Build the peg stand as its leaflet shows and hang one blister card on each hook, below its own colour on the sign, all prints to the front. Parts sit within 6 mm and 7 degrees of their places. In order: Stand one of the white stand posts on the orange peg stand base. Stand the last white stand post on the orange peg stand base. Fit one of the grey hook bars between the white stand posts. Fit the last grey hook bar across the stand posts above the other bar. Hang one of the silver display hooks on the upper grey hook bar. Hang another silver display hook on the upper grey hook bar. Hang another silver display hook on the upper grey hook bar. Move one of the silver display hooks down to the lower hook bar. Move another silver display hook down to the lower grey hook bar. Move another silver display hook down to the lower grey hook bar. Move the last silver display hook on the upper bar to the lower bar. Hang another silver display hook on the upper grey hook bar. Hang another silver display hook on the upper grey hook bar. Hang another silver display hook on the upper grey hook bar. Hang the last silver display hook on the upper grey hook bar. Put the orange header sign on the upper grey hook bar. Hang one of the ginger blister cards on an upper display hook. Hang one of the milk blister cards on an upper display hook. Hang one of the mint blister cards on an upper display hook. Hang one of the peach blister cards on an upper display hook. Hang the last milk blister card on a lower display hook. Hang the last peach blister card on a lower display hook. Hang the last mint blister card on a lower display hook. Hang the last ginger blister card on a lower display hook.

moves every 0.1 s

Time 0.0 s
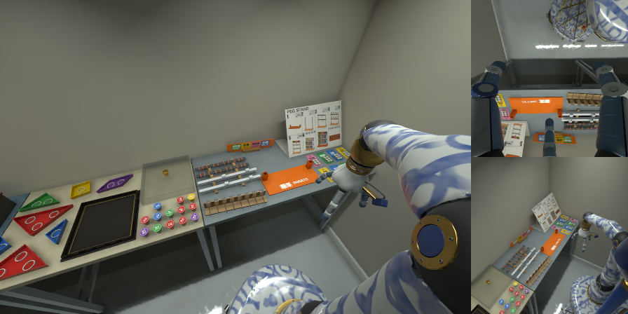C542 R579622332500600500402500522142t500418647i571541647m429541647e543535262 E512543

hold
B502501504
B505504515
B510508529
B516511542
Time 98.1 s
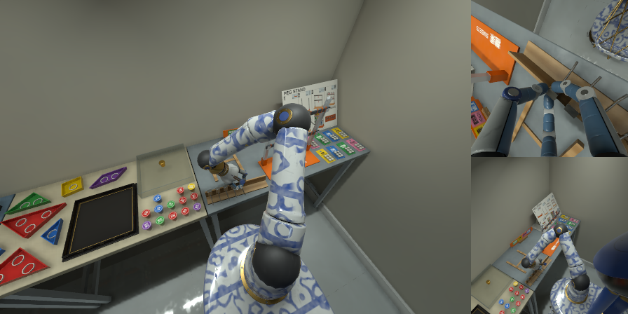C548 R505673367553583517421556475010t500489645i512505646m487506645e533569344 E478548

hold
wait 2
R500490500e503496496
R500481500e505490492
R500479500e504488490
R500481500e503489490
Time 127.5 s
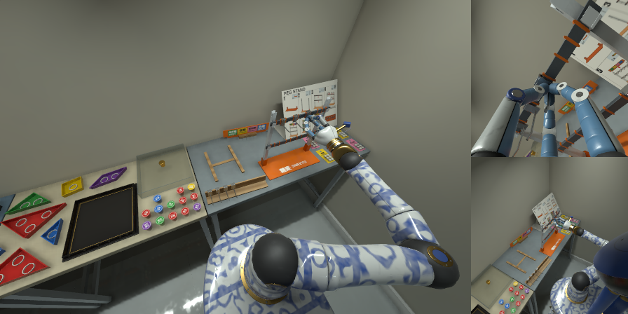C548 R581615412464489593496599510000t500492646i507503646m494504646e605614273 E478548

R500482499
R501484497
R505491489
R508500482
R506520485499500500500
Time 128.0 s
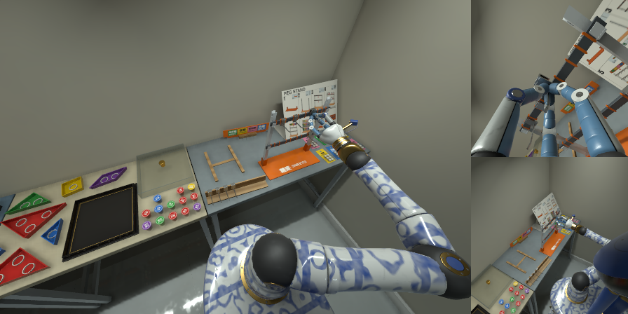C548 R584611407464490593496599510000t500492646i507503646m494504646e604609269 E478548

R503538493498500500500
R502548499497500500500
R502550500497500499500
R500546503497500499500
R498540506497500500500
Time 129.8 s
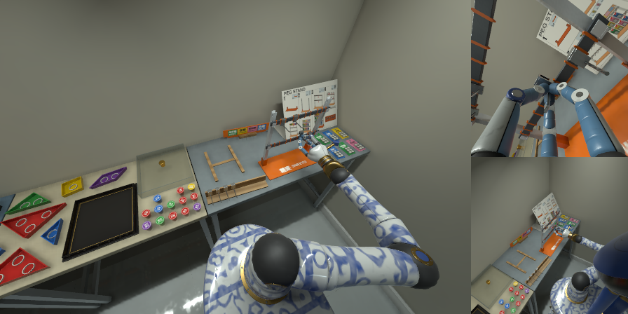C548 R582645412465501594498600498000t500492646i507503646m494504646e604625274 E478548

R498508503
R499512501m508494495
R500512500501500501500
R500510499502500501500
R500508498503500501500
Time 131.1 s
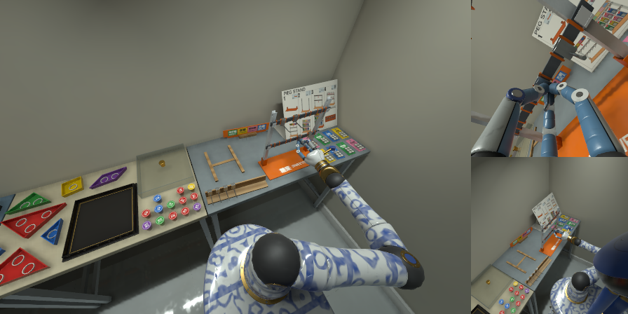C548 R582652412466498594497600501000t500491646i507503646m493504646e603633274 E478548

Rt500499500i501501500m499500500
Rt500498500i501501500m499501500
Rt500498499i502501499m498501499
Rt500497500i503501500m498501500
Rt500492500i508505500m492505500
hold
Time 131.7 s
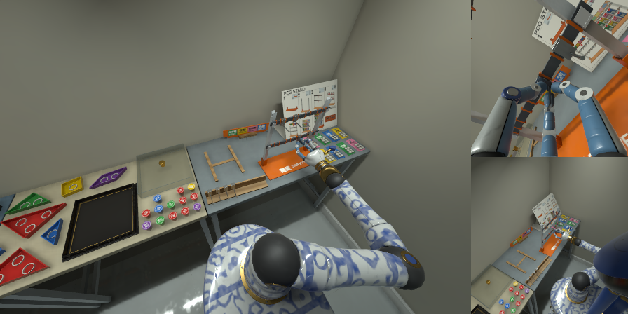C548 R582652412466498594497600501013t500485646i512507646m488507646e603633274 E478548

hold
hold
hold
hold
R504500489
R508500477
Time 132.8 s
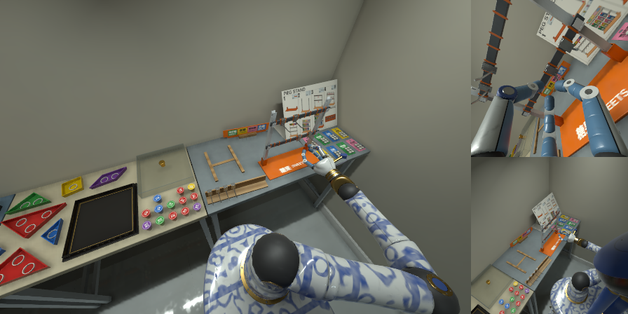C548 R585647395464500593497600499021t500481646i516509646m484509647e603623259 E478548

R481461495502499499500
R479459499503499499500
R480460499503499500500
R482464498503500500500
R485468497
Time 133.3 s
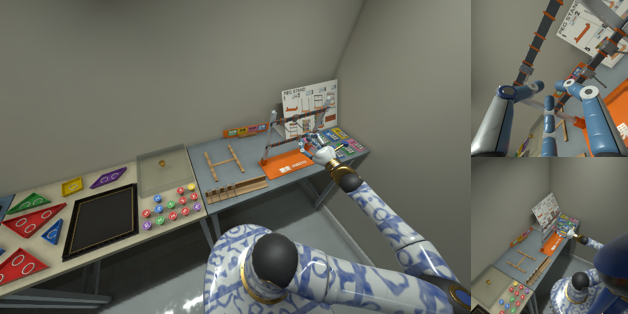C548 R575626393463497593498600503021t500481646i516509646m484509647e602614255 E478548

R489474497
R492482498501499501500
R496491499
R499496499501500500500
R500499500
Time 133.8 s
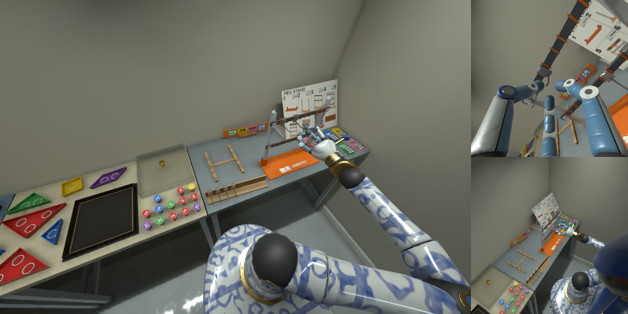C548 R572617392463495593498600504021t500481646i516509646m484509647e601611253 E478548

hold
hold
hold
hold
R496500506502500501500
R493501513503500502500
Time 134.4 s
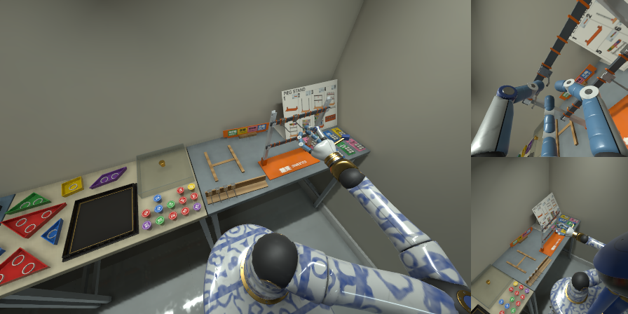C548 R571617393463494593497600506021t500481646i516509646m484509647e602614255 E478548

R492500517503501501500
R492499517502501501500
R493498516
R494498516
R493498515
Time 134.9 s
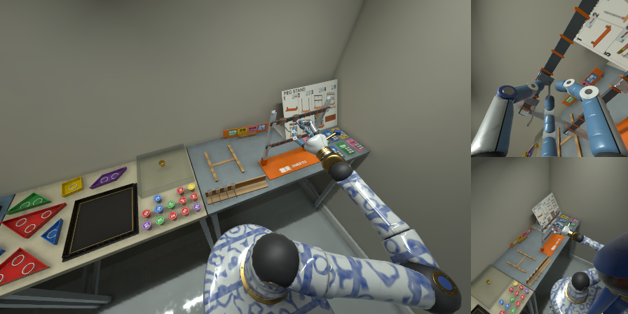C548 R568617402464491593496600508021t500481646i516509646m484509647e604622264 E478548

R494499514
R497499508
hold
hold
R500500500t500502500i498499500m502499500
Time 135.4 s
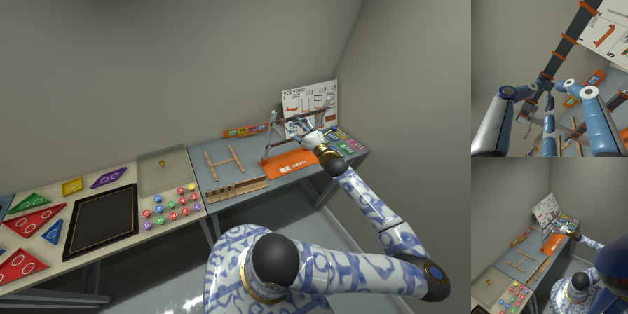C548 R566617406464491593496600508021t500481646i516509646m484509647e604623268 E478548

Rt500504500i496498500m504498500
Rt500504500
Rt500504500i496498500m504497500
Rt500504500i496498500m505497500
Rt500504500i496498500
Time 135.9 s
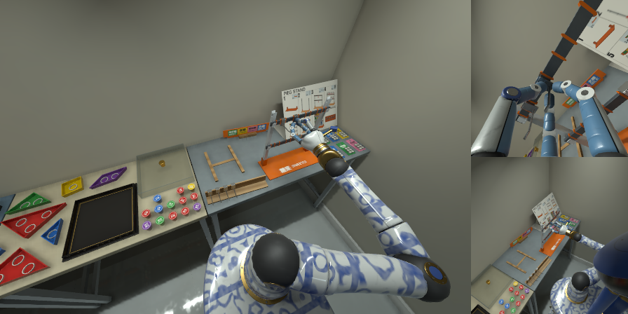C548 R566617406464491593496600508011t500487646i511507646m488506647e604623268 E478548

Rt500504500i496497500m505497500
Rt500504500i496497500m505497500
Rt500504500i496497500m505497500
Ri498499500
Rt500503498i496498497m505497497
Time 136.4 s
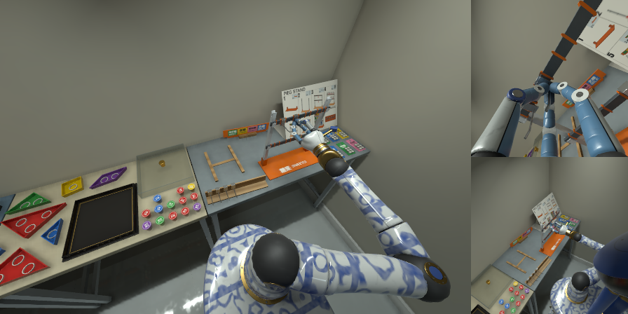C548 R566617406464491593496600508001t500491647i508505648m493504648e604623268 E478548

Rt500506496i491495494m509495493
Rt500507495i490494493m510494492
Rt500507496m509495494
hold
hold
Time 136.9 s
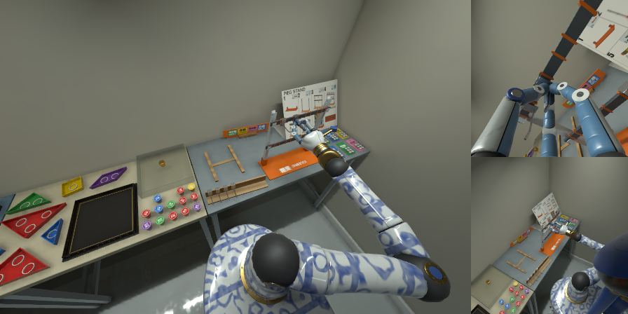C548 R566617406464491593496600508000t500492646i507504646m494503646e604623268 E478548

R500492500
R500485500
R500482499
R501483497
R504490489
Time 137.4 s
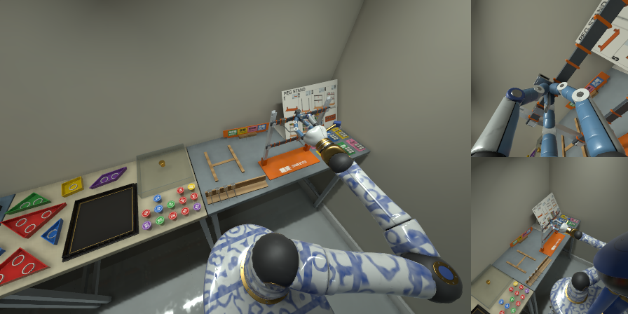C548 R566609405464491593496600508000t500492646i507504646m494503646e604618267 E478548

R507501482
R507520485499499499500
R504538493497499499500
R502548499496499499500
R501550500496499498500
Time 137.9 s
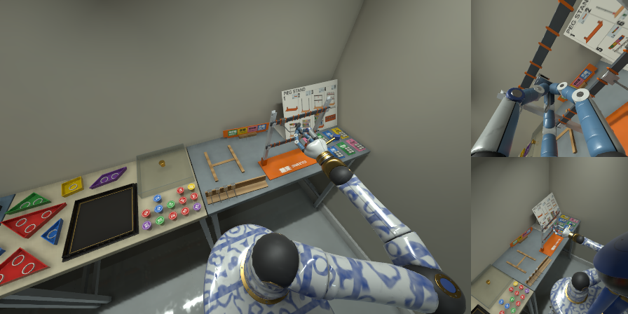C548 R569626400463495593497600505000t500492646i507504646m494503646e603620261 E478548

R499546503497499498500
R498540506497500499500
R497530508
R497520509
R498510506
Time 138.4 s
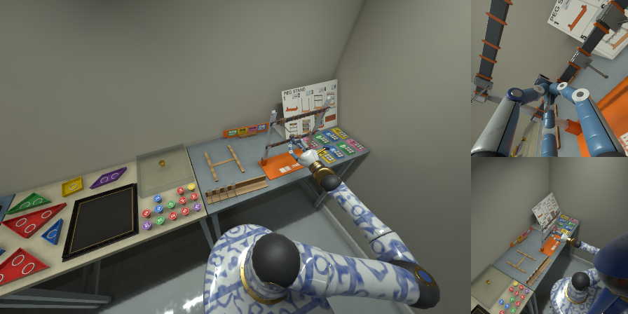C548 R568642403463498593498600502000t500492646i507504646m494503646e603631265 E478548

R499503502i492494495
hold
hold
hold
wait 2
R497502506497500499500
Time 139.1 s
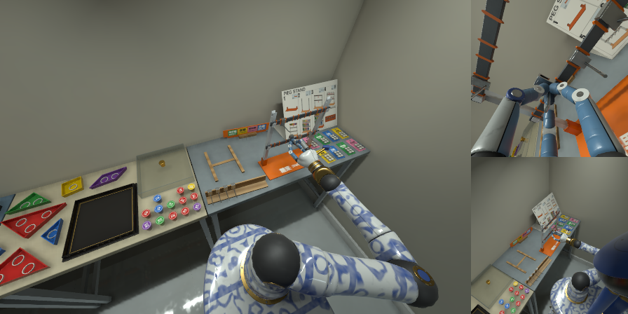C548 R567643403463498593499600501000t500492646i507504646m494503646e603631266 E478548

R495505511495500498500
R496510509496500498500
R499513503499501500500
R500511499501501501500
R501509498502500501500
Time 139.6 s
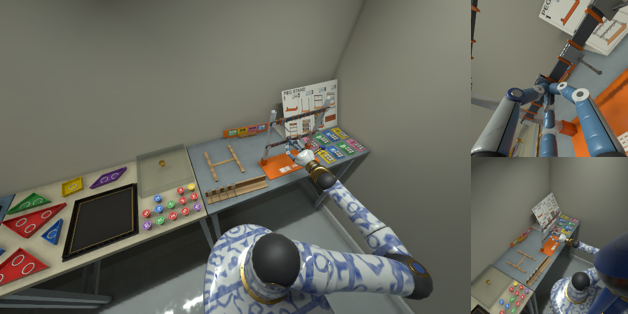C548 R566648406463503593500600497000t500492646i507504646m494503646e603633269 E478548

R500508498503500501500
R500508499
R501505499501500500500
hold
hold
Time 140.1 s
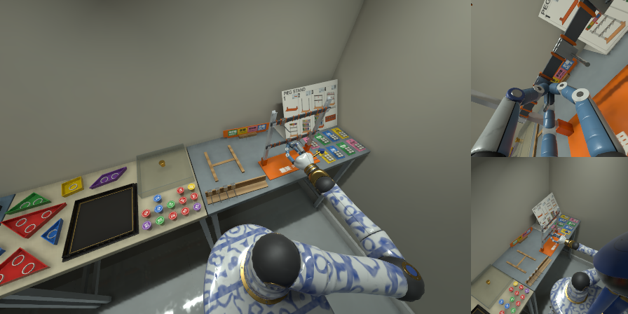C548 R566651406463500593499600500000t500491646i507504646m494503646e602637269 E478548

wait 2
Rt500504499i496497498m504498498
Rt500501500i499500500m501500500
Rt500499500i501500500m499500500
Rt500498499i501501499m499501499
Rt500498499i502501499m498501499
Rt500497500i503501500m498501500
Rt500492500i507504500m492505500
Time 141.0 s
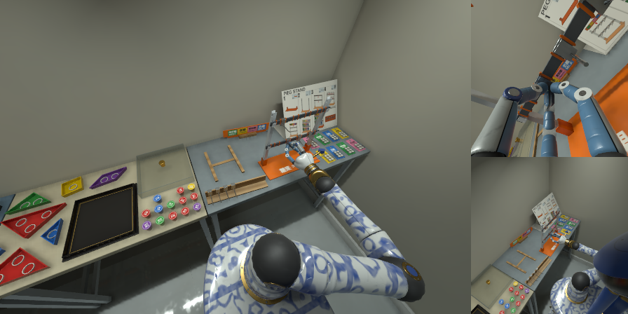C548 R566651406463500593499600500007t500488646i510505646m491505646e602637268 E478548

Rm492505500
Rt500495500i505504500
Ri503502501
hold
hold
R504500489e499500487
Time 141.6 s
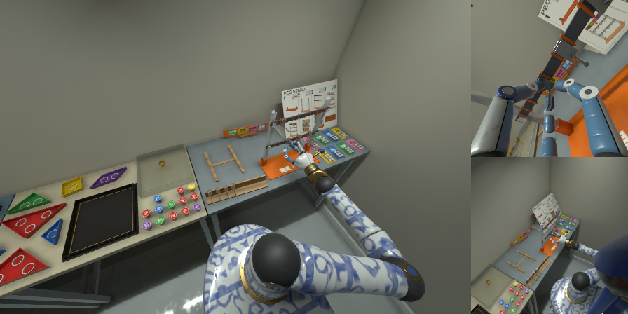C548 R566651406463500593499600500022t500481646i516509647m484509646e602637268 E478548

R509500478
R512500470
R511498469
R506488472
R499476476501499500500
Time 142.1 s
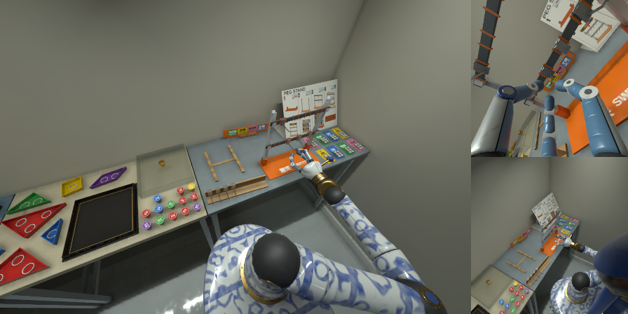C548 R571649391464499593499600500022t500481646i516509647m484509646e601631254 E478548

R490466486
R483461494
R479459498501500500500
R478459498502500501500
R481463497503500501500
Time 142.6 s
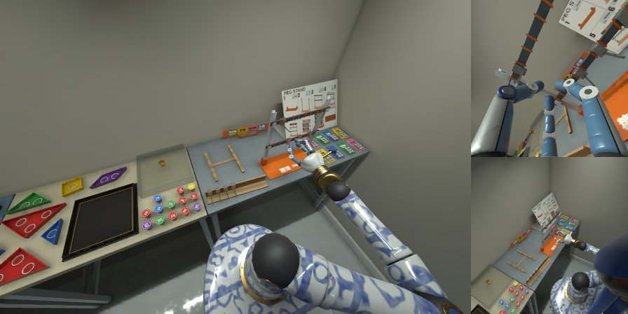C548 R564631387464498593499600501022t500481646i516509647m484509646e600623249 E478548

R484469497
R488476497502499500500
R491483498
R495491499
R498497500501500501500
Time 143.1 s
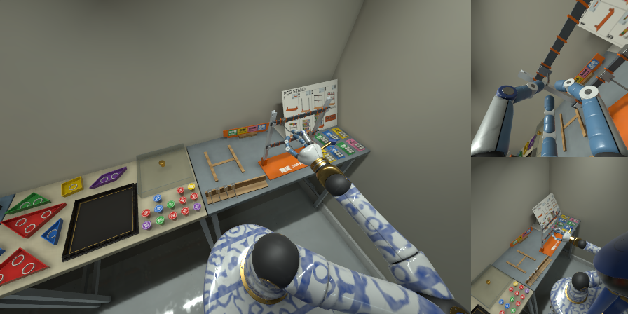C548 R557617386463496593499600504022t500481646i516509647m484509646e600621249 E478548

hold
hold
hold
hold
hold
R497500506502500500500
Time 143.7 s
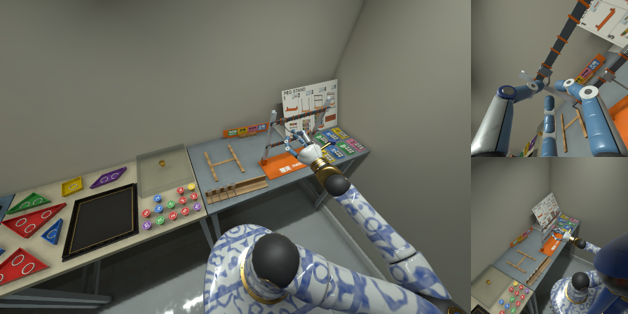C548 R557617386463495593498600505022t500481646i516509647m484509646e600622249 E478548

R494501512503500501500
R493500516502500501500
R493499517502500501500
R493498517
R493498516
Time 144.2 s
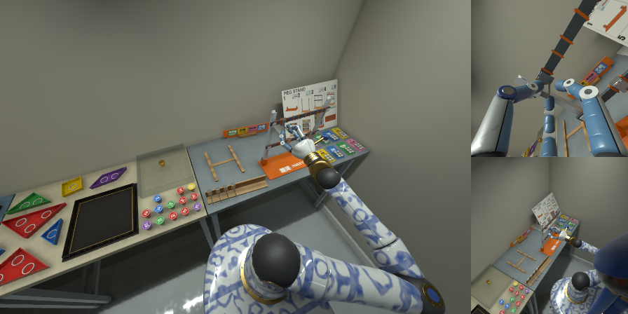C548 R553617395463490592496600509022t500481646i516509647m484509646e602632260 E478548

R493498515
R494499514
R497499508
R499499502
hold
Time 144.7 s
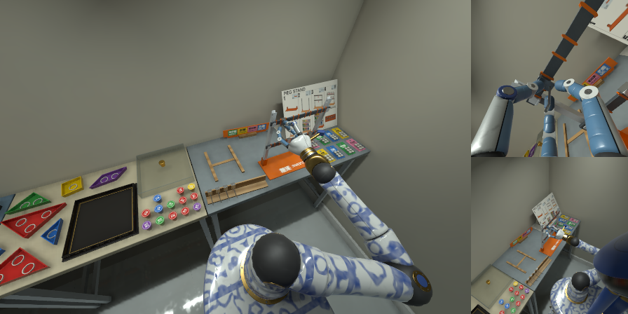C548 R551616399463490592496600509022t500481646i516509647m484509646e603634267 E478548

Rt500502501i497499500m502499501
Rt500504501i495497500m504498501
Rt500505500m504498500
Rt500506500i495497500m505497500
Rt500506500i495497500m505497500
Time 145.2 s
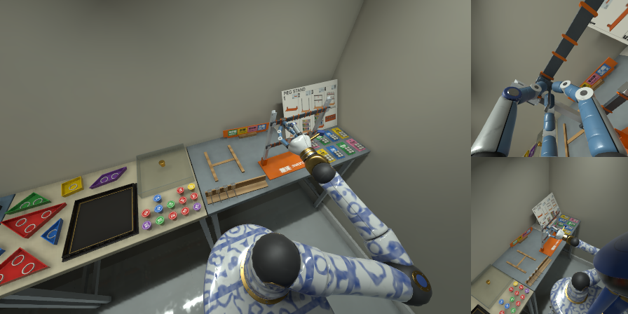C548 R551616399463490592496600509010t500487647i511506647m488507647e603634266 E478548

Rt500505500i495497500m505497500
Rt500506499i495497499m506497499
Rt500506499i495497499m506497499
Rt500502499i497499499m502499499
Rt500504497i493496496m506496496
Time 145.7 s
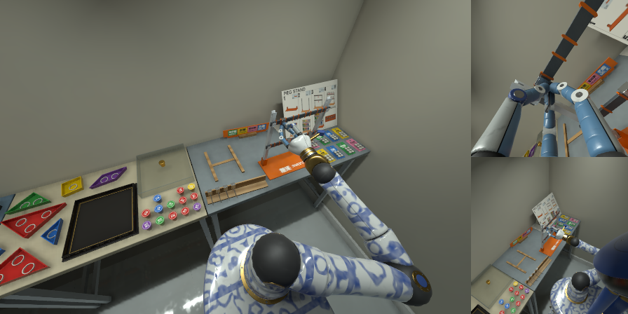C548 R551616399463490592496600509001t500492647i507504648m492505647e603634266 E478548

Rt500506496i490494494m509495494
Rm508495495
Ri492495495
hold
hold
R500493500
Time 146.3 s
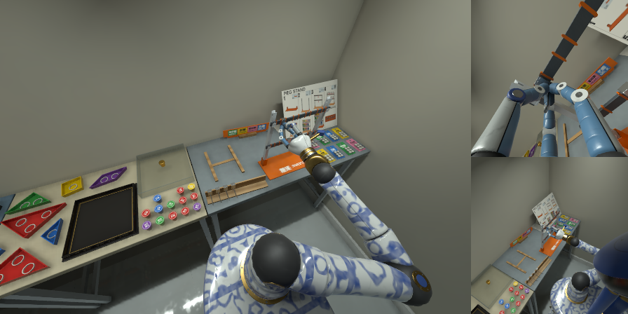C548 R551616399463490592496600509000t500492646i507503647m493504646e603634266 E478548

R500485500
R500482500
R500483498
R504491489
R508500481
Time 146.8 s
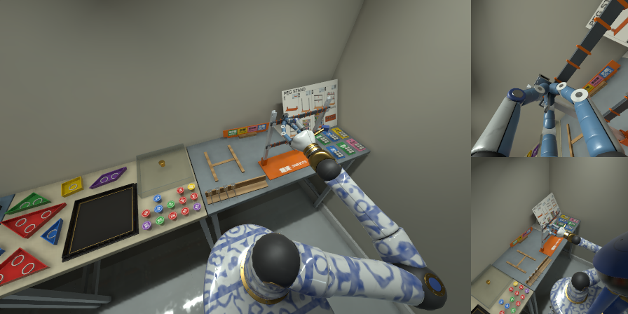C548 R552609396463491592496600509000t500492646i507503647m493504646e603628265 E478548

R507520484499501500500
R504538493497501500500
R502548499497500500500t500507497i491495495m509496495
R501550500497500500500t500507496i491495494m509495494
R499546502497500500500
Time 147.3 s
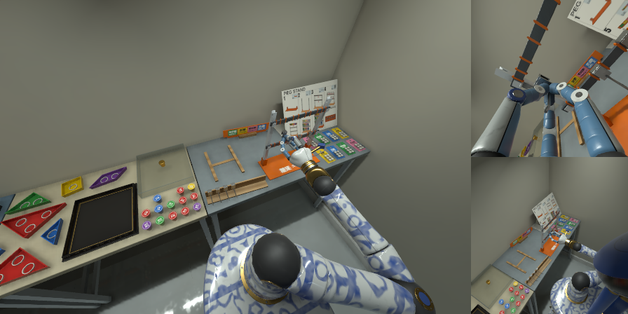C548 R554631393464494593496600505000t500492646i507504647m493504646e600638258 E478548

R498540506497500500500
R497530509
R497520509
R498510505t500505497i492495495m507496496
Rt500504498i493496496m506497497
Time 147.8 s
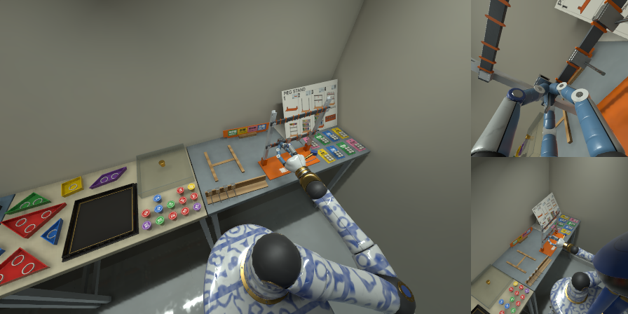C548 R552642397464496593496600503000t500492646i507504646m493504646e598646260 E478548

R500500500
hold
hold
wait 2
R497503507497502498500
R494506512495502497500
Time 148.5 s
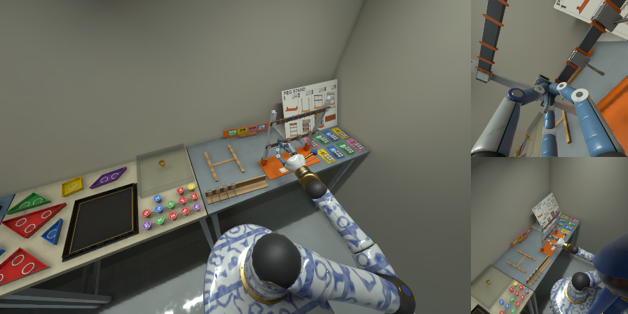C548 R552643398465498594497600501000t500492646i507503646m493504646e598646262 E478548

R495510509496502499500
R499512503499501500500t500506497m507496496
R500512500501500500500
R500510499502500501500
R500508498503500501500i493495496
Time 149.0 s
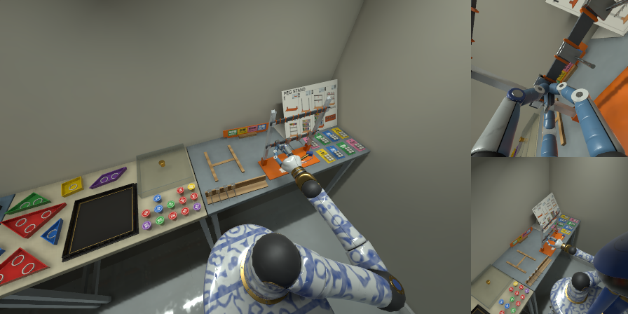C548 R551649400466500594498600499000t500492646i507504646m493504646e597651264 E478548

R501507498503500501500
hold
hold
R500500500
hold
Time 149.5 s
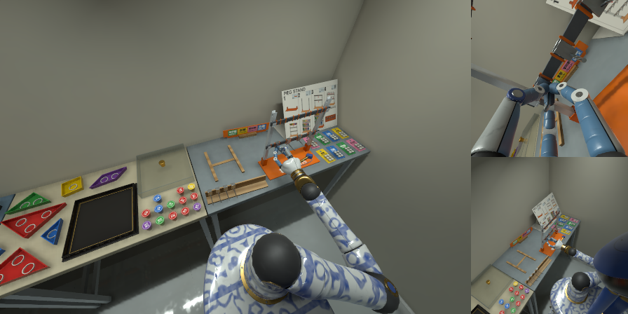C548 R551651400466497594497600502000t500492646i507503646m493504646e595654263 E478548

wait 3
Rt500503499i496498498m503498498
Rt500499500i499500500m501500500
Ri501500500m499501500
Rt500498500i502501500m499501500
Rt500498500m498501500
Rt500497500i503501500m497501500
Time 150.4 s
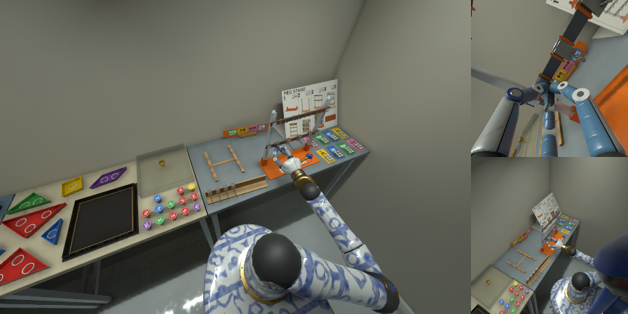C548 R551651400466497594497600502004t500490646i508504647m491505647e595654263 E478548

Rt500492500i508505500m493504500
Rm493504500
hold
Rt500498500
Rt500499500
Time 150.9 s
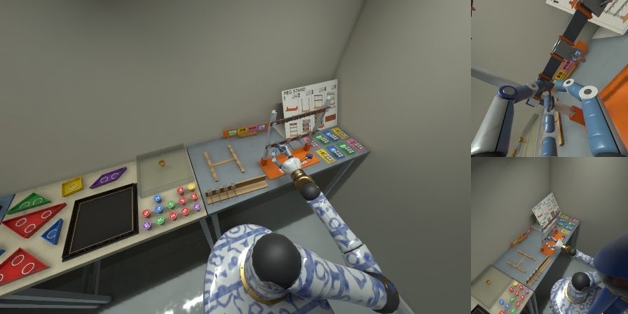C548 R551651400466497594497600502022t500481646i517509647m484509647e595654263 E478548

hold
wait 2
R506501484
R512501469
R513500465
R510501472500500499500t500497500i502502500m498502500
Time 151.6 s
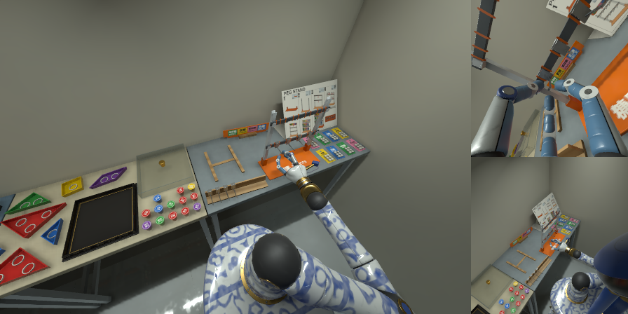C548 R555651388467497594497600502022t500481646i517509647m484509647e595649252 E478548

R505501484503500490500t500496500i503502500m496502500
R502501494508500479500m497502500
R500500500513500467500
R500500500516501458500
R500500500517501453500
